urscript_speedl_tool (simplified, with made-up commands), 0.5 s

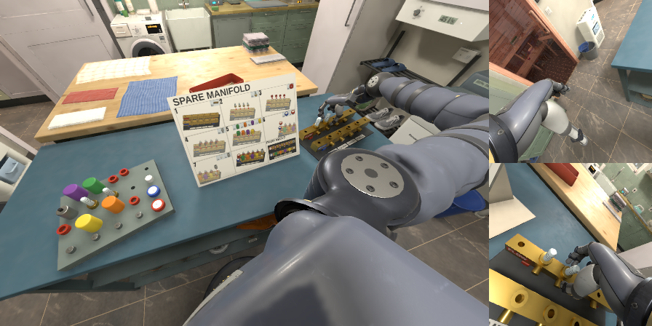R 365 457 593, 0 100 -1, -53 1 85, 38, tips 15 20 124, 24 73 125, 6 73 125, -10 41 66, -21 39 60. L -568 286 -297, 0 100 0, 96 0 -27, 96, tips 15 12 123, 21 -106 124, 4 -106 125, -12 -107 122, -28 -104 102. Base. Head -45 52. Camera 525, 0 79 61, 100 0 0

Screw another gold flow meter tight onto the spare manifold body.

right: speedl(in_tool([0.029, -0.008, -0.112, -0.01, -0.01, -0.18]), a=5)
right: rq_move(152)
right: set_thumb([0.000, 0.000, 0.000])
right: set_index([0.000, 0.000, 0.000])
right: set_middle([0.000, 0.000, 0.000])
right: set_ring([0.000, 0.000, 0.000])
right: set_little([0.000, 0.000, 0.000])
left: speedl(in_tool([0.000, -0.001, -0.001, 0.00, 0.00, 0.00]), a=5)
left: rq_move(0)
left: set_thumb([0.000, 0.000, 0.000])
left: set_index([0.000, 0.000, 0.000])
left: set_middle([0.000, 0.000, 0.000])
left: set_ring([0.000, 0.000, 0.000])
left: set_little([0.000, 0.000, 0.000])
set_base([0.000, 0.000, 0.000])
set_head([0.00, 0.00])
